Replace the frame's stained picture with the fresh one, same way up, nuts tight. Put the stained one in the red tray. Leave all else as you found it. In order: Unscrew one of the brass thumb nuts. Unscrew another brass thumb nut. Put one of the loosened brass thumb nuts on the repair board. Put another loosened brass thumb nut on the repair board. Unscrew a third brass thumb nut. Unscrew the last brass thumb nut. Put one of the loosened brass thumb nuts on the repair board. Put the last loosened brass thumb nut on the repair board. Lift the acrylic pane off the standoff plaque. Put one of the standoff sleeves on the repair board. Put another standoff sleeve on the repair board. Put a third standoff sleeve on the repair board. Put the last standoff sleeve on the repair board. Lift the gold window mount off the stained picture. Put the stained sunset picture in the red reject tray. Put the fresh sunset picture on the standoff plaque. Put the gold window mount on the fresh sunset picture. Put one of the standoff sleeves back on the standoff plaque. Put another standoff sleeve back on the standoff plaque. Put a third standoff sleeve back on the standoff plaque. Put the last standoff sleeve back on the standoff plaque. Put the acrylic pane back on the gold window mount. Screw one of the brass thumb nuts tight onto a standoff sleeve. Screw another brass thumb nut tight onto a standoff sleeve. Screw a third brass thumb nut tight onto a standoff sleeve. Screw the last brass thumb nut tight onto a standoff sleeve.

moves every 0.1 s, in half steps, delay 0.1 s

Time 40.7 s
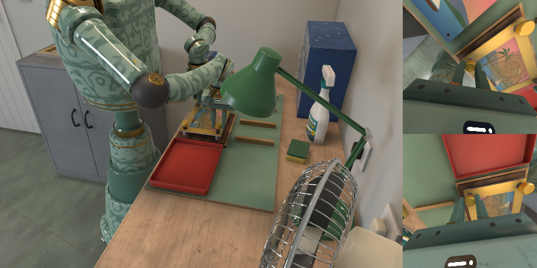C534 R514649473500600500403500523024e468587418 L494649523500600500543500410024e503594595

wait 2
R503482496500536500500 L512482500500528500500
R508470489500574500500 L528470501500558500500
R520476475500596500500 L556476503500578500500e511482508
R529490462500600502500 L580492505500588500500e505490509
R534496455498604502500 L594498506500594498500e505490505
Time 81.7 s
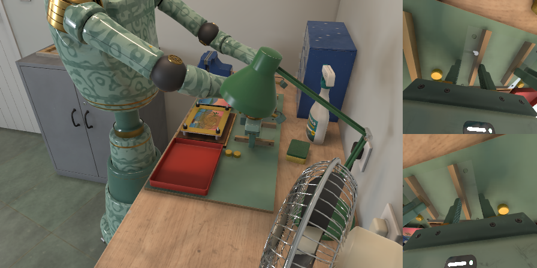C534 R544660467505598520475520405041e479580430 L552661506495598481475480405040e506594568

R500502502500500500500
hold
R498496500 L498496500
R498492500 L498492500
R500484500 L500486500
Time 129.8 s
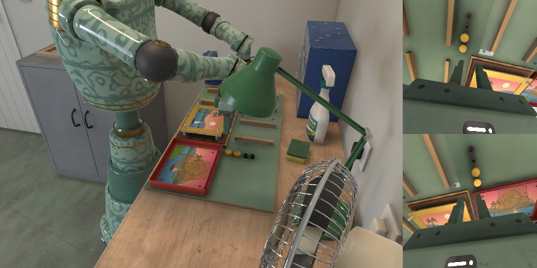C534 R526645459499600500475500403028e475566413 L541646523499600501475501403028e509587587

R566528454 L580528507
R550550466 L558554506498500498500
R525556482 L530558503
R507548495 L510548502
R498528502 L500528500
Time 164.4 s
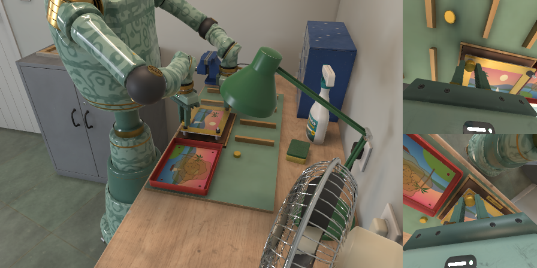C534 R484649481500600500459500591023e467580411 L523650516501600500453500412024e505594586

R503502496498620500500 L496502497500618500500
R501502496498620500500 L496502497500620500500
R501502496496620501500 L496502497500620500500
R501502496496622501500 L496502497500620498500
R501502496496622501500 L496502499500620498500e496506499
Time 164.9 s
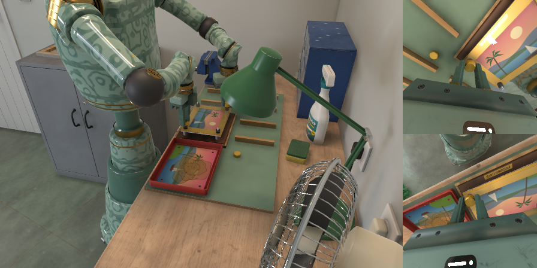C534 R484650481500600501563499578023e466582411 L523650516500600500400500501024e506593586

R501502494498620502500 L496502499500618498500
R499502494498622502500e494508501 L496502499500620498500
R499502494495622503500 L496502499500620498500
R499502496497620504500 L496502499500620498500
R499502496497620504500 L496502499500620500500
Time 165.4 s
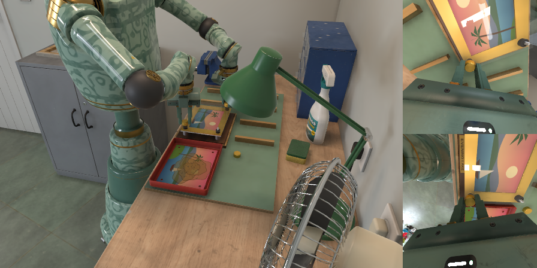C534 R484650481501600501598499479023e466583411 L523650516500600500455500589024e506593586

R497502495497620504500 L496502499500618500500
R497502495497622504500e494508501 L496502499500620500500e496506501
R496502497498622502500 L498502500500620500500
R496502497498620502500 L498502500500620498500
R496502497500620502500 L498502500500618498500
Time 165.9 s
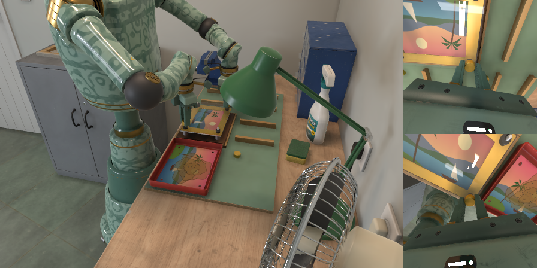C534 R485650481501600500526500403023e465584412 L523650516500600500558500581024e506593586

R496502497500622502500 L498502500500620500500
R498502498497622504500 L498502500500620500500
R498502500497620504500e496508501 L498502500500618498500
R498502500498612502500 L498502500500612498500
R498502500500572500500 L498502500500572498500
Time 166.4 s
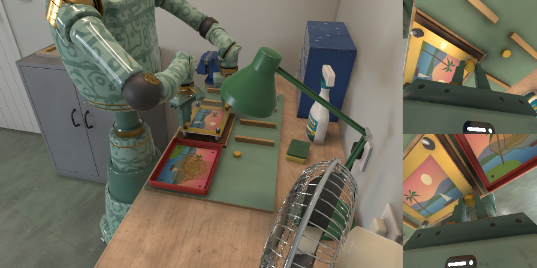C534 R484650481500600500427500432023e464585412 L523650516500600500599500488024e506593586

R498502500500528500500 L498500500500526500500
hold
hold
R500502502500450500510 L500502500498452500510e494508499
R500502502500400500509 L500502500500402500509
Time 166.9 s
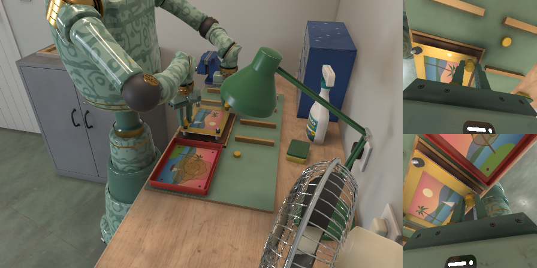C534 R484650481500600500421501438023e464585412 L523650516500600500598500481026e506593586

R499500504502380500500 L500500500500380502500
R500498502502380498500 L500498500500380502500
R500498500502380498500 L500498500500380500500
R498498500500380498500 L498500500500380500500e498504500
R498500500500380500500 L498500500500380500500
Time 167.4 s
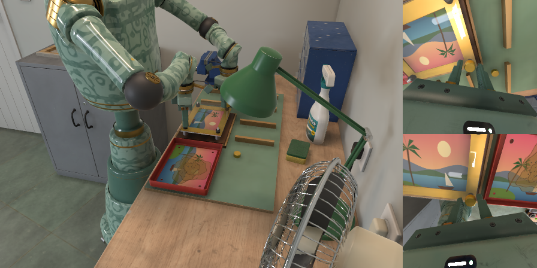C534 R484650481500600500530500405032e465584412 L523651515500600500553500585033e506593586

R498500500502380500500 L498500500500380502500
R500498500502380498500 L498498500500378502500
R500498500502378498500 L498498500500378502500e498504500
R500498498500378498500 L498498500500380500500
R498500498500378498500 L498500500500380500500
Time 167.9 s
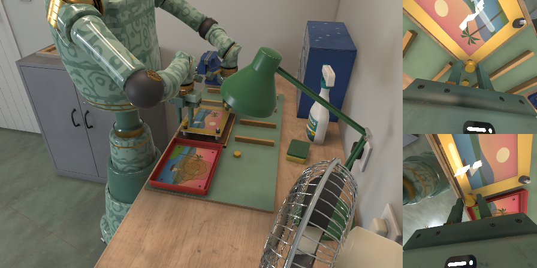C534 R484650481500600500597500474032e466583412 L523650515500600500457500590033e506593586

R498500500502380500500e498502500 L500500500500378502500
R500500500502380500500 L500500500500378502500
R500498500502380498500 L500500500500380502500
R500498500502378498500 L500498500500380502500e496504497
R500500500502378498500 L500498500500378502500
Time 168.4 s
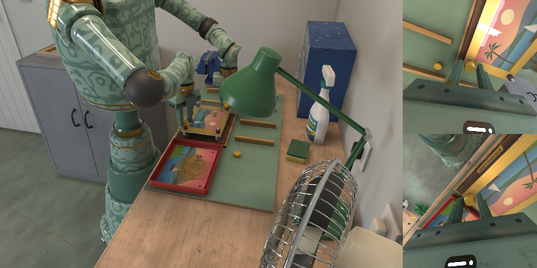C534 R484650481500600500556500583032e466582412 L523650515500600500401500489033e505594586

R500500500502380498500 L498500500502380502500
R500498500502380498500 L500500500502380502500
R500498500502378498500 L500498500500378500500
R500498500500380498500 L500500500500380500500e498504500
R500498502500380498500 L500500500500380502500
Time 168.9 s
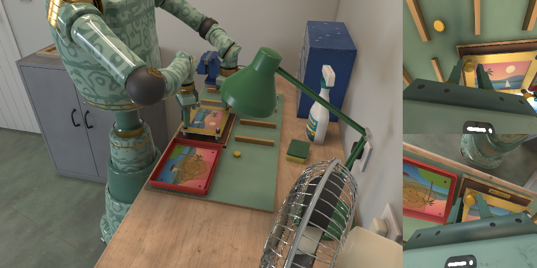C534 R485649481500600500450500587032e467581412 L523650515500600500466500406033e505594585

R500500502502380498500 L500500500500378502500
R500500500502396500481 L502498500500396500481
R500500498500478500500 L500498500500478500500
R502498498498568500500e494506499 L498498500498568500500
R500498498498612500500 L498498498498612500500
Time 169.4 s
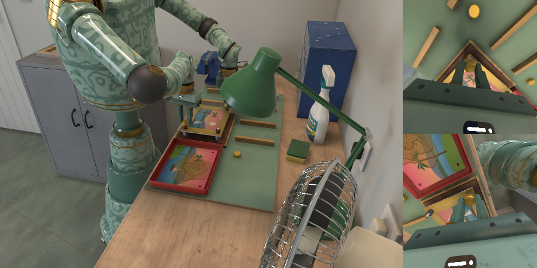C534 R485650481500600500414500551024e468580412 L523651515500600500518500402024e506593585

R500498500498620500500 L496498497498620498500e496506499
R500498500498624500500 L496498497498622498500
R500498500498622502500 L496498497500622500500
R498498500498620502500 L496498497500622500500
R498498500498620502500 L496498497500620500500
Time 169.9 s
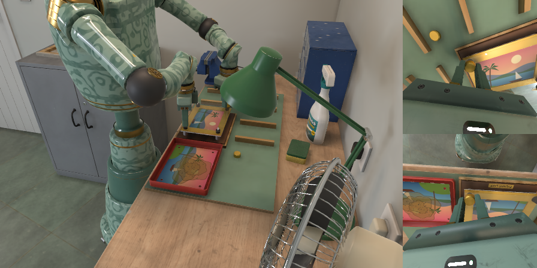C534 R485650481500600500508500600024e467581412 L523651515500600500419500441024e505594585

R498498500498620502500e496506501 L496498499500620498500
R498498502498622502500 L496498499498622498500
R498500502496622501500 L496498499498622500500e496504501
R498500502498620502500 L498498500500622498500
R500500502498620502500 L498498500500620498500
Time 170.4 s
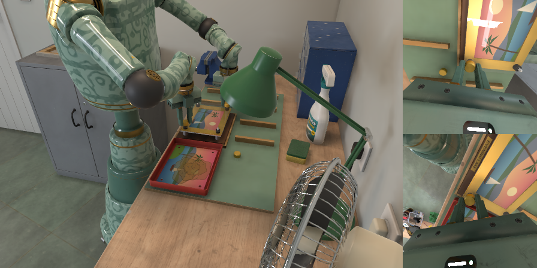C534 R484650481501600500597499526024e466582411 L523651515500600500417500557024e505594586

R500498502497620504500 L498498500498620498500
R500498502499622504500e499506504 L498498500498622500500
R499500504500620502500 L498498500498622498500
R499500504500622502500 L498498500498622498500
R501500504500622502500 L498498500498620500500e496504499
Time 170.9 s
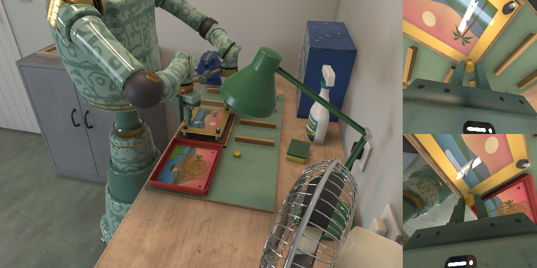C534 R484650481500600500565500424024e466583412 L523651516500600500515500599024e506593586

R502500502500620502500 L500498500500620500500
R502500502500620502500 L500498498500622500500
R502500502498620500500e496508501 L500498498498620500500
R504500503498620500500 L500498498498620498500
R504500503498622500500 L500498498498622498500
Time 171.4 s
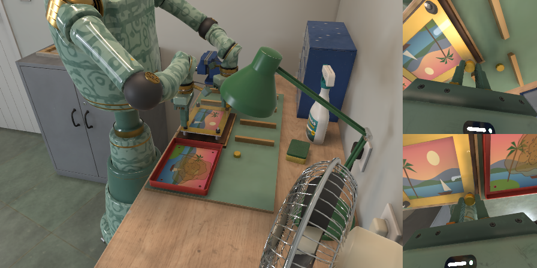C534 R484650481500600500471500404024e465584412 L523651516500600500592500540024e505593586

R504500501498612500500 L500498498500612498500
R502500500500572500500 L500498498500572500500
hold
R502498500500504500500
hold
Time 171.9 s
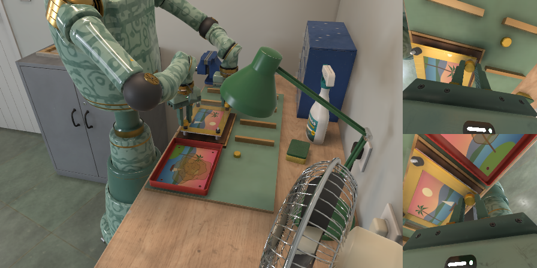C534 R484650481500600500419500442024e465584412 L523651516500600500597500476024e506593586

hold
R502498500500450500510 L498498498498450500510e496506499
R502498500500400500508 L498498498498400500508
R500500500500380498500 L498498498500378500500
R498500500502380498500 L500500502500378502500
R496500499502380500500e498502500 L500500502500380502500
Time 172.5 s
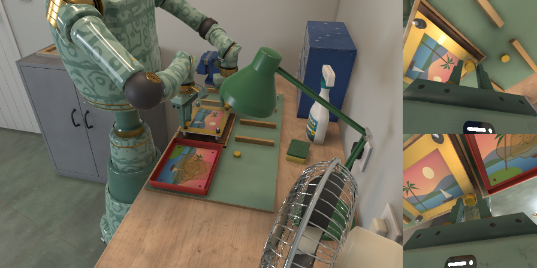C534 R485650481500600500464500407032e465584412 L523651515500600500594500534032e506593586

R498500500502378500500 L498500502500380502500
R498500500502380498500 L498500500500380500500e498506500
R498500500500378498500 L498498500500378500500
R498500500500378498500 L498498500500380502500
R500498500502378498500 L500498500500380502500
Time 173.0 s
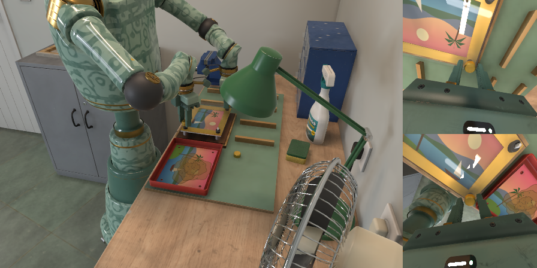C534 R484650481500600500576500435032e466583412 L523651515500600500500500600032e506594586

R500498500502380500500 L500500500502378502500e496502497
R500500500500380498500 L498500500502380502500
R500500500500380498500 L498500500500380500500
R500498500502380498500 L500500500500378500500
R500498498502378498500 L500498500500378502500
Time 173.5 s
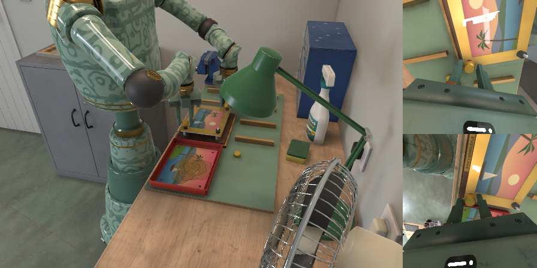C534 R484650481500600500596500529032e466582412 L523651515500600500416500554032e505594586

R500500498502378498500 L500498498500380502500e498504498
R500500500500380498500 L500500498500380502500
R500500500500380498500 L498500500500380502500
R500498502502380500500e500502500 L500498502502380500500
R500498500502378500500 L500498500502378500500
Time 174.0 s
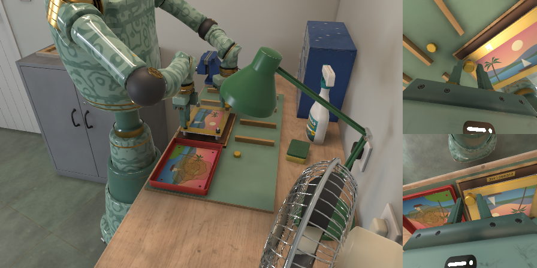C534 R485650481500600500504500600032e467581412 L523651515500600500422500438032e505594585

R500500500502380498500 L500500500500380502500
R500500500502380498500 L500500500498380502500e496504501
R500500502502378498500 L500500502500378502500
R500498502502394498481 L500500502500394500481
R498498500500480500500 L500498500500480500500
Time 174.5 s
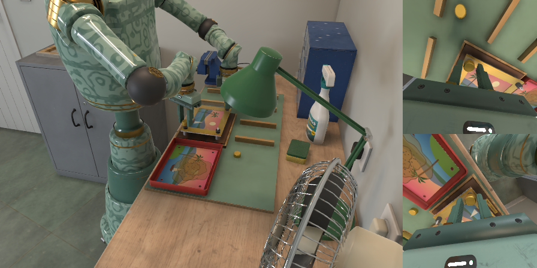C534 R485650481500600500417500556032e467581412 L523651515500600500511500401032e505594585

R500500498498568500500 L498498498500568500500
R500500498498612502500 L498498498500612500500
R500500498498622502500 L498498498498622498500e496504499
R500500498498620502500 L498498498498622498500
R498500500498620502500e494508499 L498498498500622498500
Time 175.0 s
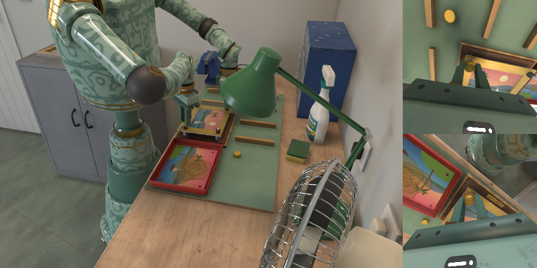C534 R485650481500600500463500593023e467581412 L523651515500600500454500411023e505594586

R498500500498622502500 L498498498500622500500
R498500500498622502500 L496498497500622498500
R498500502498620502500 L496498497500622498500
R498500502496622501500 L496498497500622498500
R498500502498620502500e499508504 L496498497498622500500e498504500
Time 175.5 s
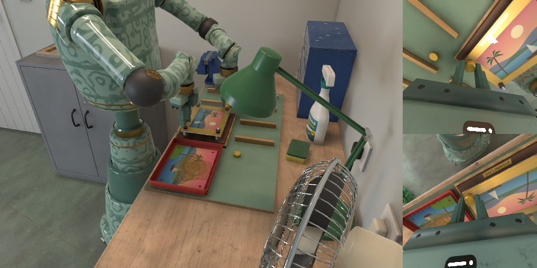C534 R485650481500600501568499573023e466582411 L523651515500600501400500504023e506593586

R498498502498620502500 L496498499498622500500
R497500504498622502500 L496498499498622500500
R499500504499620504500 L498498500498620498500
R499500504500620502500e498506502 L498498500498620498500
R499498504500622502500 L498498500498622498500
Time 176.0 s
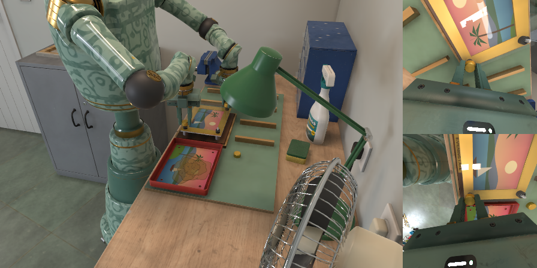C534 R484650481501600500598499482023e466583412 L523651516500600500449500586023e506593586

R502498502500622502500 L498498500498622500500
R502498502500620502500 L498498500500622500500e496504499
R502498502500620502500 L498498500500622500500
R502498502498620502500e495508503 L498498500500620500500
R504498503498622502500 L500498500498622498500
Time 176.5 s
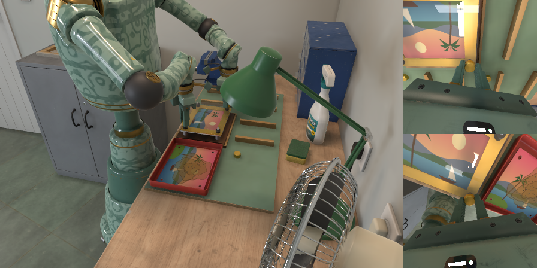C534 R484650481500600500516500401023e465584412 L523651516500600500565500576023e505594586

R504498503498622500500 L500498498498622498500
R504498503498622500500 L500498498500620498500
R504498501498614500500 L500498498500612498500
R502498500498570500500 L498498498500572500500
R502498500498526500500
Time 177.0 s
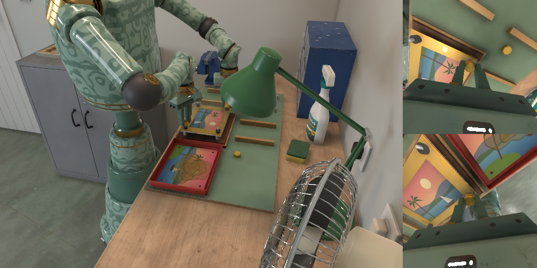C534 R484650481500600501426500433023e464585412 L523651516500600500599500488023e506593586

hold
hold
R502498500500448500510 L500498498498450500510
R502498500500398500500 L498498500500400500509e496506501
R500500500502380500500 L500498500500380500500
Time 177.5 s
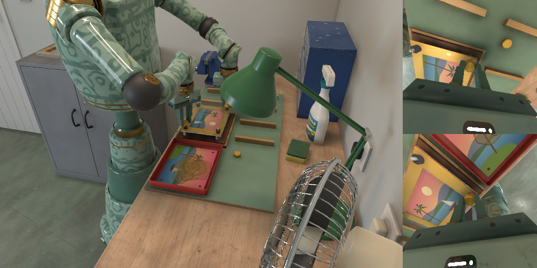C534 R484650481500600500435500424033e465584412 L523651515500600500600500500033e506593586

R498500500502380498500 L498500500500380502500
R498500500502380498500 L498500502500380502500
R498498500500378498500e500502500 L498500502500378500500
R498498500500380498500 L500498500500380500500
R498500500502378500500 L500498500500378502500
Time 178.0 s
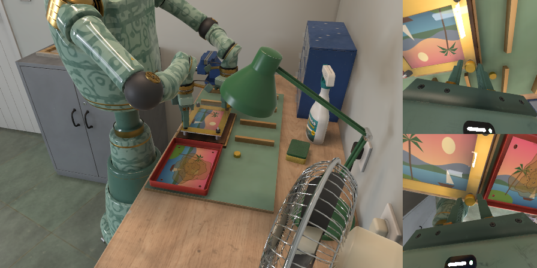C534 R484650481500600500540500408033e465584412 L523651515500600500544500590032e506593586

R500500500502378500500 L498498500500378502500e496504499
R500500500500380498500 L498500500500380502500
R498500500500380498500 L498500500500380500500
R498498500502380498500 L500500500502378500500
R500498500502378498500 L500500500500378502500
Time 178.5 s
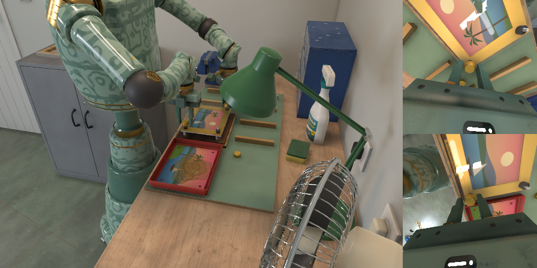C534 R484650481500600500600500496033e466583412 L523651515500600500438500578032e505594586

R500500498502378498500 L498500500500380502500e496504499
R500500500500380498500 L498498500500380502500
R500500500500380498500 L500498498500380502500
R500498500502378500500 L502498500500380500500
R502498500502380500500 L500500500500380500500
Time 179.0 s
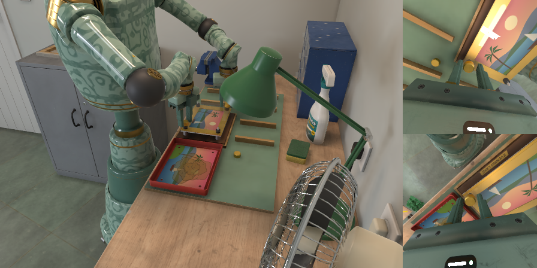C534 R484650481500600500546500589033e467581412 L523651515500600500402500478032e505594586

R502498500502380498500e500502500 L500500500500378502500e498504498
R500500500502380498500 L500500500500378502500
R498500500502380498500 L500500500500380502500
R500498500502380498500 L500498500500380502500
R500500502502378498500 L500498502500378502500e498504500
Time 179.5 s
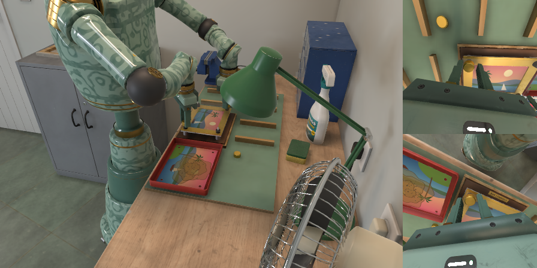C534 R485650481500600500450500587033e467581412 L523651515500600500466500406032e505594585

R500500502502396498480 L500498502500396500481
R498500500500478500500 L498500500500480500500
R500498498498568500500 L500500498500568500500
R500498498498614502500 L500500498500612500500
R500498498498622502500e494506499 L498500498498622498500
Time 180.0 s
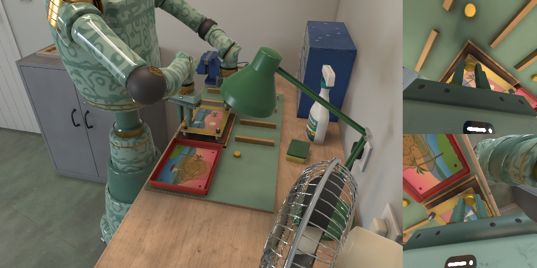C534 R485650481500600500419500559024e468581412 L523651515500600500508500400024e505594585

R500498500498620502500 L498500498498624498500
R498498500498620502500 L498500498500624498500
R498498500498620500500 L498500498500622500500e498504498
R498498500498622502500 L498500498500624498500
R498498500498620502500 L496500497500624498500
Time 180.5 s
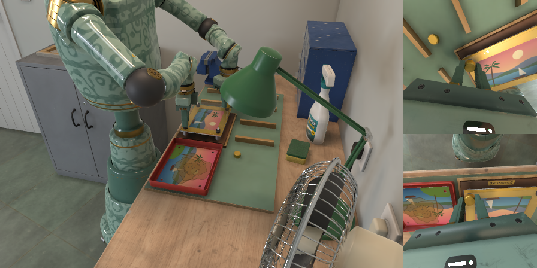C534 R485650481500600501529499596024e466582411 L523651516500600500409500459024e505594586

R498498502498620502500 L496498497500622498500
R498498502498622502500e497508504 L496498497498624498500
R498498502497620504500 L496498497498624498500
R497498504497620504500 L496500497498622498500
R499498504497620504500 L496500499498622498500
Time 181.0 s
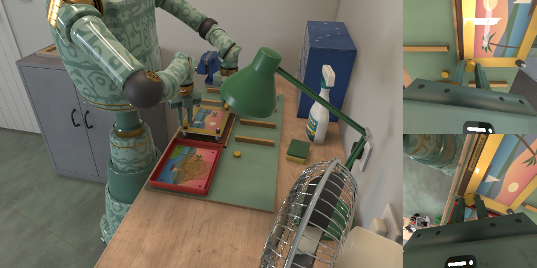C534 R484650481501600500599499515024e466583412 L523651516500600500424500565024e506593586

R499498504500620502500 L496498499498622500500e496504501
R500498502500620502500 L496498499498622500500
R502498502500620502500e496508501 L496498499498624500500
R502498502500622502500 L498498500498624498500
R502498502500622502500 L498500498498622498500
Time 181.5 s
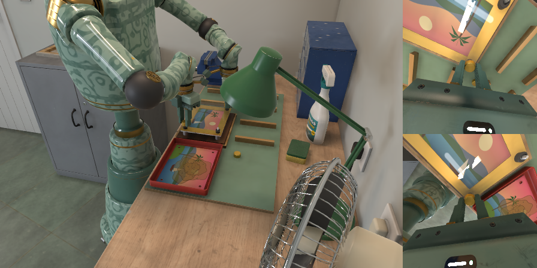C534 R484650481500600500557500418024e465584412 L523651516500600500525500597024e505594586

R502498502498620502500 L498500498500622500500
R502498502498620500500 L498498498500622500500
R504498501498620500500e496508501 L498498498500620500500
R504498501498620500500 L498498498500620498500
R502498500498612500500 L498498498498614498500
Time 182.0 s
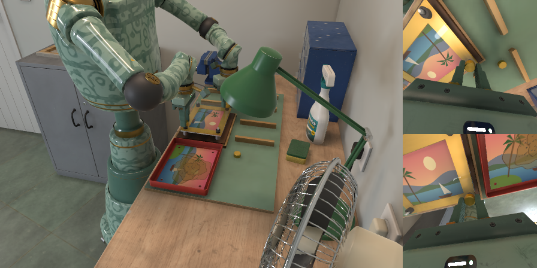C534 R484650481500600500461500408024e465585412 L523651516500600500595500530024e506593586

R502498500498572500500 L498498498498572500500
L500498498500526500500
hold
hold
R502498500500450500510 L500498500500450500510e494506499
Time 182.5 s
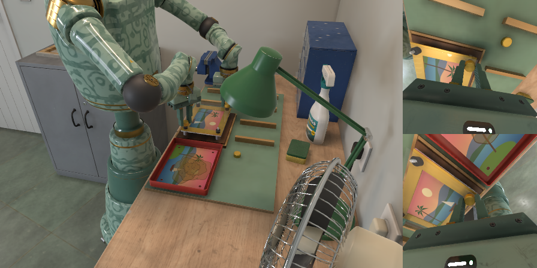C534 R484650481500600501419501442024e464585412 L523651516500600500597500477024e506593586

R502498500500402500508 L498498500500402500508
R502498500500380498500 L498500500500382500500
R498500500500378498500 L500502502500380502500
R498500500502380500500 L500500502500378502500
R498500500502380500500 L498498500500380500500
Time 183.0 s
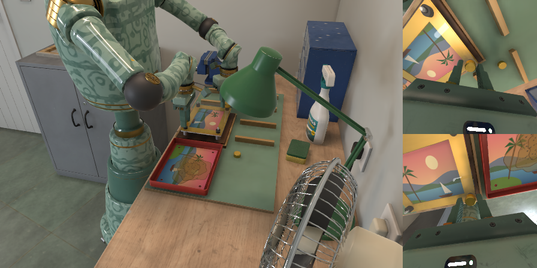C534 R484650481500600500496500400032e465584412 L523651516500600500578500562032e506593586

R498500500502380498500 L498498500500380500500e496506499
R498500500500380498500 L498500500500380500500
R498498500500380498500 L498500500500380502500
R500498500502378498500e500500500 L498498500500378502500
R500500498502380500500 L500500500500380502500
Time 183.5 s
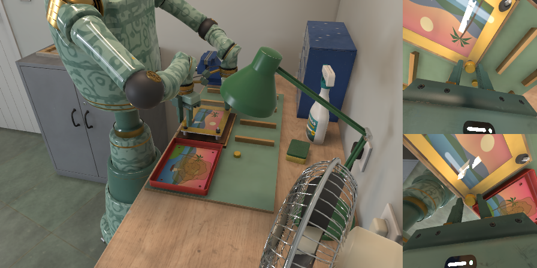C534 R484650481500600500588500452032e466583412 L523651515500600500479500598032e505594586

R500500498500380498500 L498500500500380500500
R500498500500380498500 L500498500502380500500
R498498500502380498500 L500498500500380502500e496504497
R500500500502380500500 L500500498500380502500
R500500500502380498500 L498500500500380502500
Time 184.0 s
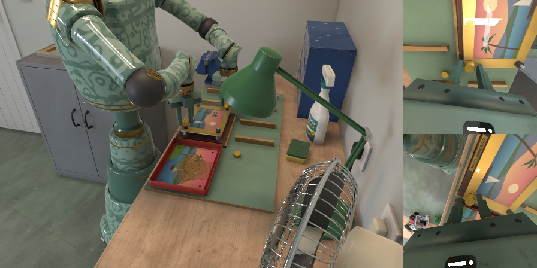C534 R484650481500600500587500549032e466582412 L523651515500600500406500535032e505594586

R500500500502378498500 L500498500500380500500
R500500500502380498500 L500500500500380500500
R500498500500380498500 L500500500500380502500e496504497
R500498500500380498500 L500498500500380502500
R500500500502380498500e500502500 L500498500500380502500
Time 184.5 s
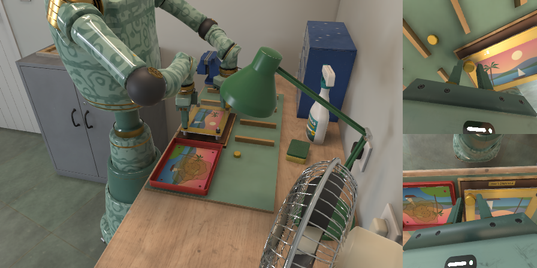C534 R485650481500600500495500600032e467581412 L523651515500600500427500431032e505594585

R500500502502380500500 L500500500500380502500
R500500502502380500500 L500500500500380502500
R500498500502380498500 L500498500500380500500
R498498500502380498500 L500498502500380500500e496504499
R498498500502398498481 L500500502500396500481
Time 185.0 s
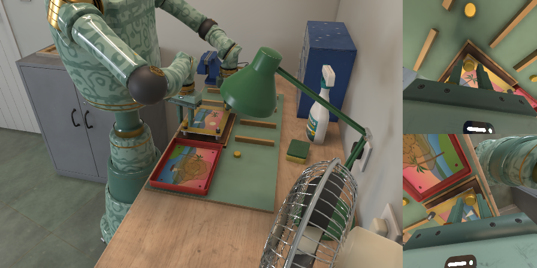C534 R485650481500600500408500539032e468580412 L523651515500600500530500405032e505594585

R500500502500480500500 L500500500500478500500
R502500500498566502500 L500500500500566500500
R502500500498610502500e494508499 L500500498500610500500
R502500500500620500500 L500500498500620500500
R500500500500622500500 L499500496498622498500
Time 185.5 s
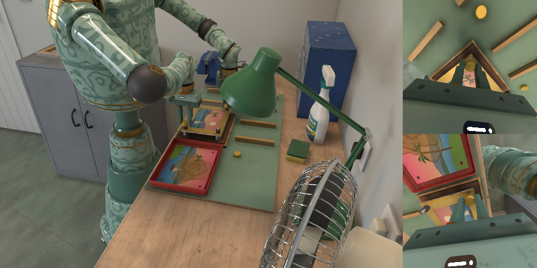C534 R484650481500600500414500551024e467581412 L523651516500600500518500402024e505594585

R500500500498620502500 L499500496498620498500
R500500500498620502500 L499498496500620500500e498504498
R500500500498620502500 L499498496500622500500
R500500498498618500500 L499498496498620498500
R500500500498618500500e494508501 L497498495498622498500
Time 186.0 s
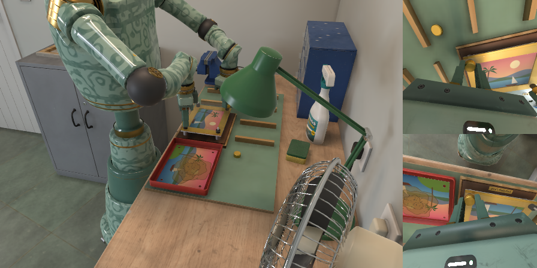C534 R484650481500600500496500600024e467581412 L523651516500600501428500431024e505594585

R500500500498618502500 L497498495498620498500
R498500500498618502500 L497498495500620498500
R498500500498618502500 L496498497500620498500
R500500500498620502500 L496498497498622500500
R500500500497620504500 L496498497498622500500e498504500
